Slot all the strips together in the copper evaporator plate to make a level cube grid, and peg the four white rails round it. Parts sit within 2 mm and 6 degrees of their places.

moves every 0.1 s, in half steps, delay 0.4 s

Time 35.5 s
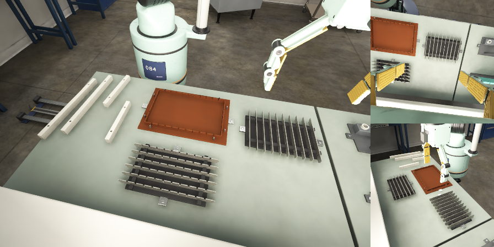C553 R573573328500600500598500479176e517426411

hold
R500494500
R500480500e500482500
R500462500e500464500
R502452499e500454500
R500454500e500456500
R500462500e502458499
R500474500e502468496
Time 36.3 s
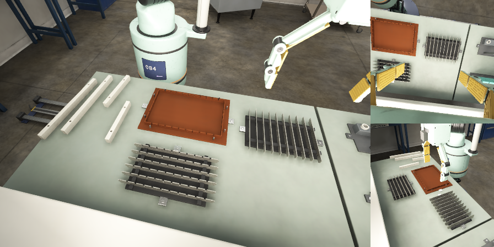C553 R573570328500600500598500479176e516425412

hold
hold
hold
hold
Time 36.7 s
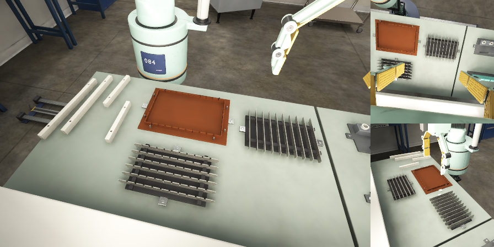C553 R573561328500600500598500479176e516416412

hold
R489506496502494499460
R474516490504486499460
R458526483507478499460
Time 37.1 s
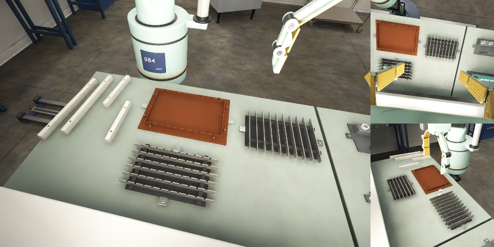C553 R573560328500600500598500479176e517414411

R447532478507472499500
R439536475508468501460
R435540473508466501460
R435542473510466503460
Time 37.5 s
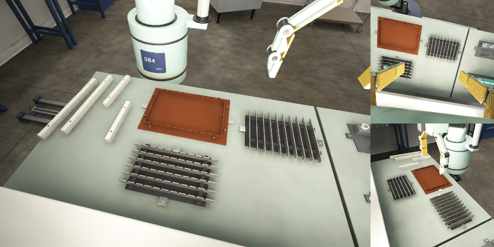C553 R569562326500600502599500485171e516414410

R434540476510466503460
R435540473508466504460
R433540471508466504460
R435538473509464505460
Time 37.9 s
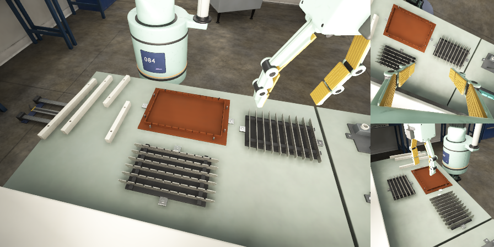C553 R557570321500600509600499509115e512418401

R435540473508464507460
R436540474506466508463
R434540476506466508500
R435540473506464508500
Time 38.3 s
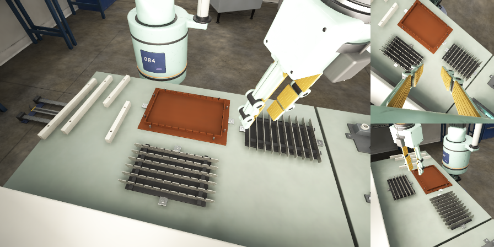C553 R543579315496599515594499534057e509424391

R433540471506464508500
R435540473505464509500
R435540473505464509500
R435540473503464510500
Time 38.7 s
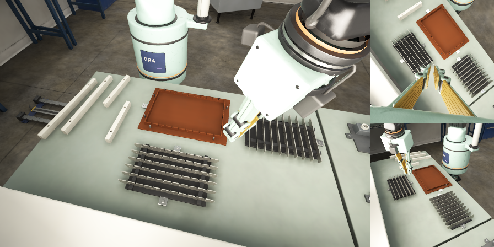C553 R529587310488597519582499557013e507430381

R433538471503464510500
R436538474502464512500
R435540473502464512500
R433544474502464512500
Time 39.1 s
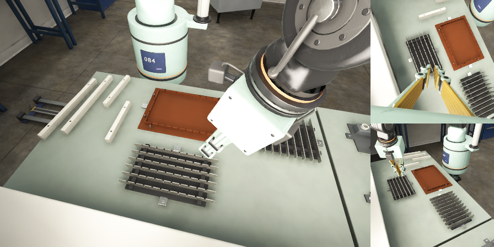C553 R515596304479596520564498576013e506437373

R435546473502466512500
R444548475499468511500
R455548479497472510500
R472542487498482507500
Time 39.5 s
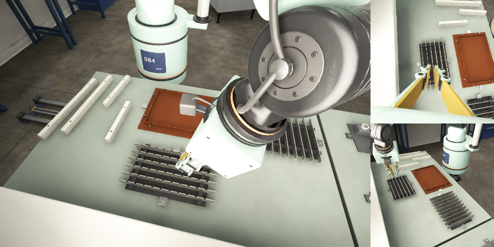C553 R501604298468593517543498590013e504442366

R487530493498492504500
R498518497
R500508500
R500504500
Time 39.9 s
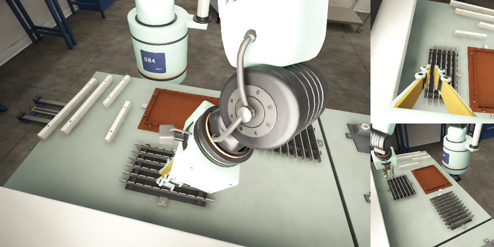C553 R490614294460591511523499597013e503448361

R500506500
hold
R500502500
hold
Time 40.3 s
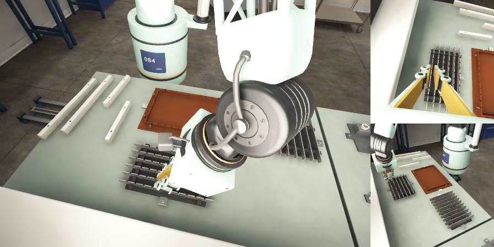C553 R489618293459591510521499598013e503451359

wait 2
R500520500
R498538501
R498548501
R498542501
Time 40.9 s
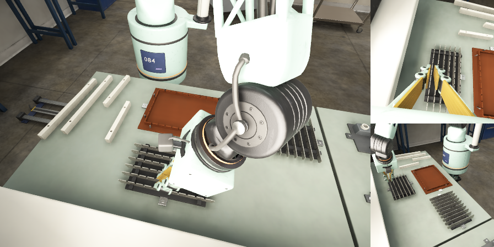C553 R489619293459591509521500598013e503451358

R500536500
R500530500
R500524500
R500520500
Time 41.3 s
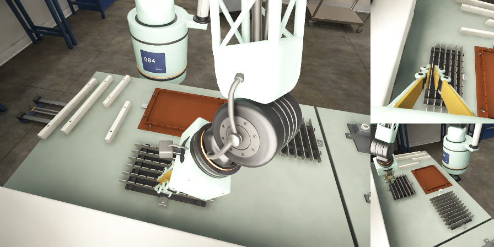C553 R488625293459591510521499598013e504455355

R500514500
hold
hold
R500500500500500500487
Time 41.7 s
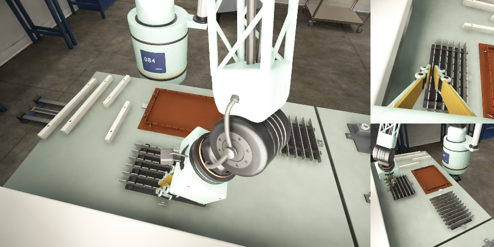C553 R488631293459591509521499598013e505460352

R500500500
hold
hold
hold
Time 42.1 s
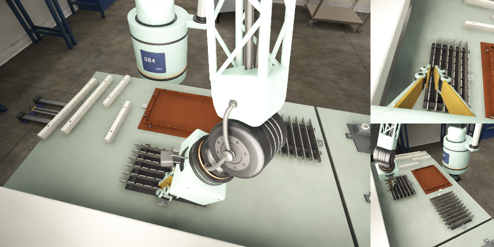C553 R488633293459591509521500598013e505461352

hold
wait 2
R500478500
R501458504
R507446531
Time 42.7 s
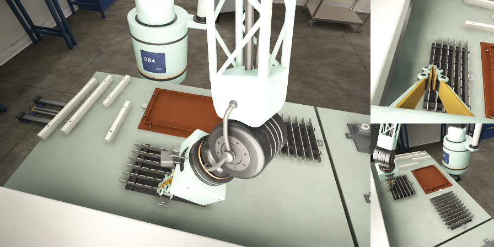C553 R488633293459591509521500598001e505461352

R513450558
R520468586
R524484601
R525500608
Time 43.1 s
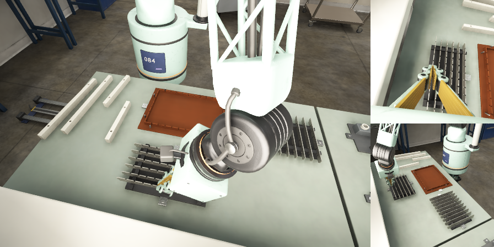C553 R489628294459591509521500598001e505458354

R526500610
R525500611
R523500609
R523500609
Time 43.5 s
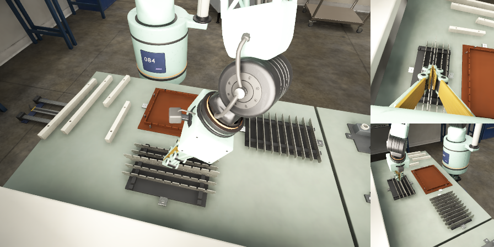C553 R493622312459591507520502598001e507446364

R524502607
R523508599
R519516585
R512522554
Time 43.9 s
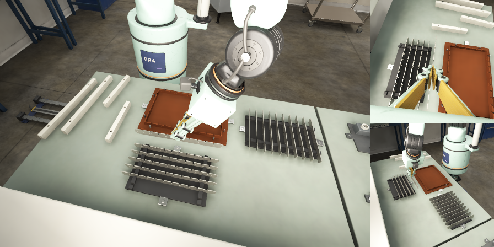C553 R498622335458591507520502598001e513439373

R507524528
R502518509
R501512502
R500506500
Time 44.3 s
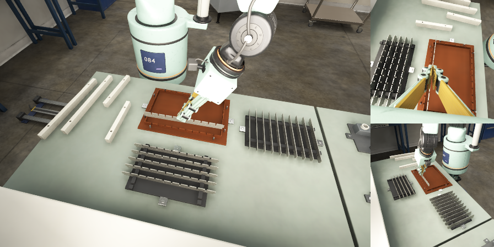C553 R502624355458591507520502598001e520435380

R500504500
R500502500
R500502500
hold
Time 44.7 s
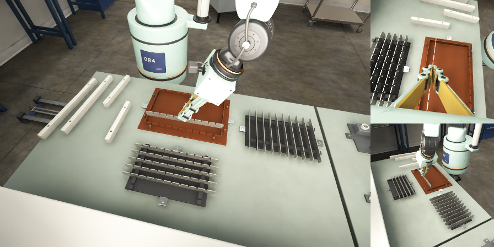C553 R502628357459591509521500598001e522438379

hold
hold
R500502500
R503504500499502498500
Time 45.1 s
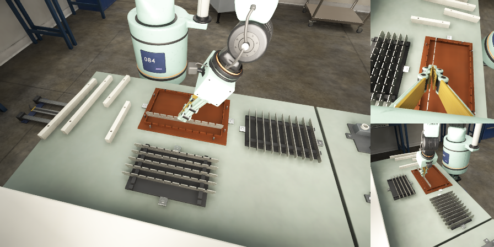C553 R502628357459591509521500598001e522438378

R503506500
R500508500500500497500
R499510498
R500512500499500496500
R498510501
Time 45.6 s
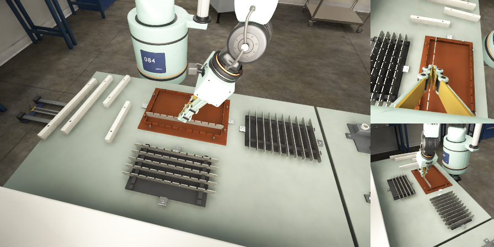C553 R503629357459591509522500598001e523439378

R496508501
R496506501
R497506500500500503500
R500508500501500504500
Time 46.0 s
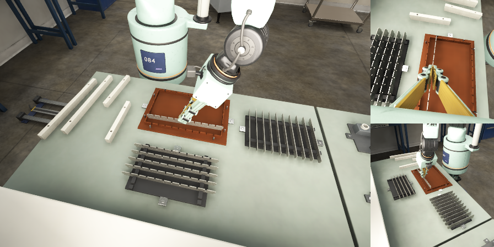C553 R503632357461592509522500598001e522440376

R502510499501500504500
R502508499500500503500
hold
hold
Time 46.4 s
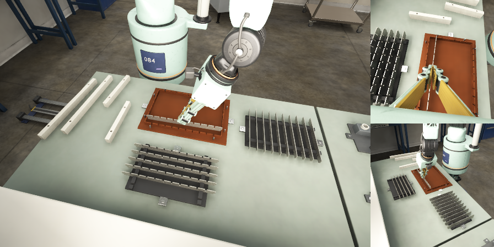C553 R502633357461592509522500598001e522441375

R500502500502500499510
R500500500502500499507
hold
hold
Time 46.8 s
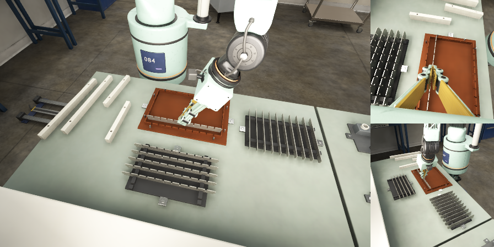C553 R502634357458591509522501598001e525443374

hold
hold
hold
hold
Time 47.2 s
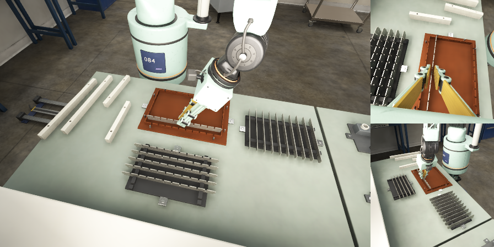C553 R502634357459591510522500598013e524443374

R500482500
R499464496
R494452474
R489456448
R482470423
R478486408
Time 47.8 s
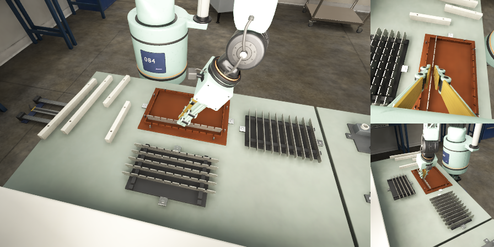C553 R502632357459591509522500598013e524442375

R476498399
R477500398
R477500398
R477502398
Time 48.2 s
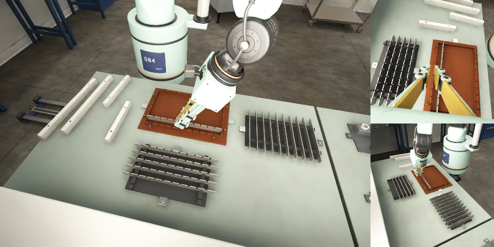C553 R500623345460591510522499598013e517437377

R476504399
R477504401
R478510412
R483514427
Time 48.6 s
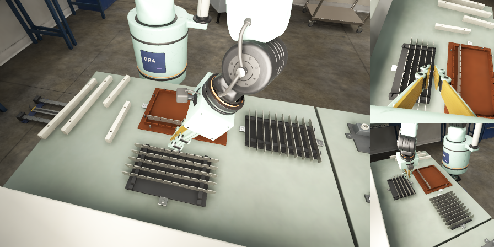C553 R495623324460591511522498597013e511442369

R488520453
R496520475
R498518491
R500512497496498501500
